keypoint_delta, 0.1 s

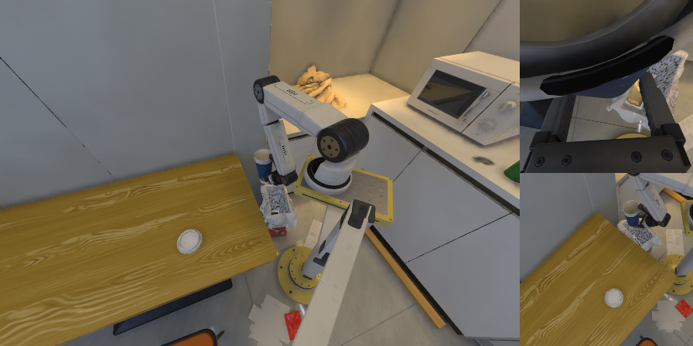R 42 702 595, -42 67 61, 83 0 56, 59. Camera 1444, 0 75 66, 100 0 0

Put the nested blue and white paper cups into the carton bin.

R511543521523506517514505494
